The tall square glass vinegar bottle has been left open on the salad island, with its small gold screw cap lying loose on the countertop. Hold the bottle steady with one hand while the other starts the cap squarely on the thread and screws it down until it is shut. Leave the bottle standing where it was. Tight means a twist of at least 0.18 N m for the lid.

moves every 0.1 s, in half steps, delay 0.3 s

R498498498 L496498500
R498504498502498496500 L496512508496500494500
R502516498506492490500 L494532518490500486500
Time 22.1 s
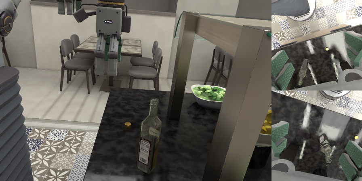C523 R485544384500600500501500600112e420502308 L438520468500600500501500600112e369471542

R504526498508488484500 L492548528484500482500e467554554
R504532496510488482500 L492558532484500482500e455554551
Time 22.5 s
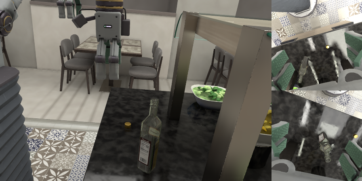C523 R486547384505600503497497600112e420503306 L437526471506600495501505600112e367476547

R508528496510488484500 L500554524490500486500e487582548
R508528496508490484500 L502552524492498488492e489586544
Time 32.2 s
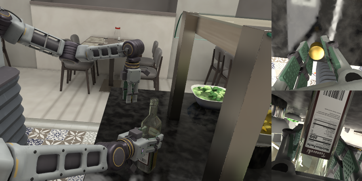C523 R522616410557526578419500559061e422554304 L501605476500600500543500410029e418571529

L511404450500462500500e540414470
L515412438500462500500e539412458
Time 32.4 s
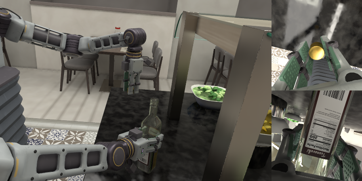C523 R522616410557526578419500559061e422555304 L501593474500600500556500417029e422562531

L519426424498462500500e539416444
Re508492510 L523440414498462498500e537416432
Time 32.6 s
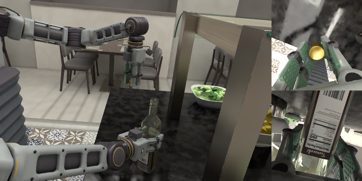C523 R522616410557526578419500559061e422555304 L502582470500600500568500426029e426553529

L525458408500462498500e533432422
L525474404500462498500
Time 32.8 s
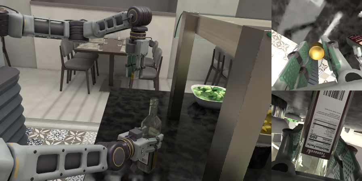C523 R522616410557526578419500559061e422555304 L504572463500600500578500437029e430543525

L527484400500462498500
L527494398500462498500
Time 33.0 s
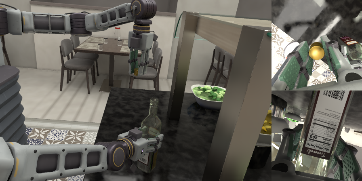C523 R522616410557526578419500559061e422554304 L507566453500600500586500449029e434533518

L527504398498464498500
L525512400498464498500e511480376
